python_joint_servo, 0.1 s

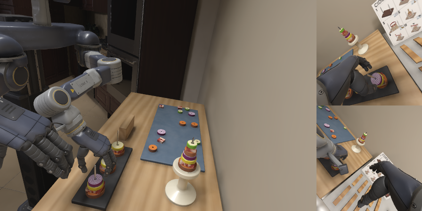R joints 76 82 -42 82 90 -102 -24, 443 -434 273, -1 1 -100, 88 48 0, 96, tips 15 -12 123, 21 106 124, 4 106 125, -13 107 122, -28 104 102. L joints -41 91 -97 43 59 -94 103, 447 -254 103, 0 -1 -100, -95 -32 0, 51, tips 15 -14 124, 24 -79 126, 7 -79 126, -10 -42 59, -22 -41 54. Torso joints 583. Base. Camera 717 -625 542, -24 88 -42, 94 32 12
right.servo_j([1.320, 1.425, -0.736, 1.439, 1.577, -1.787, -0.411])
right.gripper.move(0.096)
right.move_thumb(0.015, -0.012, 0.123)
right.move_index(0.021, 0.106, 0.124)
right.move_middle(0.004, 0.106, 0.125)
right.move_ring(-0.013, 0.107, 0.122)
right.move_little(-0.028, 0.104, 0.102)
left.servo_j([-0.718, 1.592, -1.687, 0.749, 1.037, -1.643, 1.793])
left.gripper.move(0.051)
left.move_thumb(0.015, -0.014, 0.124)
left.move_index(0.024, -0.079, 0.126)
left.move_middle(0.007, -0.079, 0.126)
left.move_ring(-0.010, -0.042, 0.059)
left.move_little(-0.022, -0.041, 0.054)
torso.move(0.583)
base.move(0.000, 0.000, 0.000)

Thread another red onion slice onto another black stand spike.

left.servo_j([-0.693, 1.669, -1.654, 0.779, 1.062, -1.707, 1.752])
left.move_thumb(0.015, -0.013, 0.124)
left.move_index(0.024, -0.080, 0.126)
left.move_middle(0.007, -0.080, 0.126)
left.move_ring(-0.010, -0.040, 0.064)
left.move_little(-0.021, -0.039, 0.057)
